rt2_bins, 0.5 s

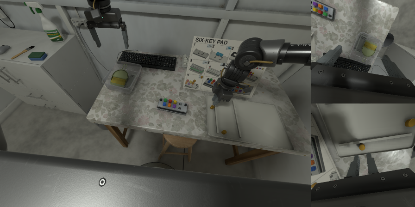R 522 -275 74, 0 1 -100, -100 2 0, 20. L 587 234 325, 0 0 -100, 0 100 0, 110. Base. Camera 120 7 602, 56 5 -83, 10 -100 0

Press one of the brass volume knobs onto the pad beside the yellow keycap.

0 128 123 119 127 128 130 209 128 128 128 128 128 128 0 128 128 128
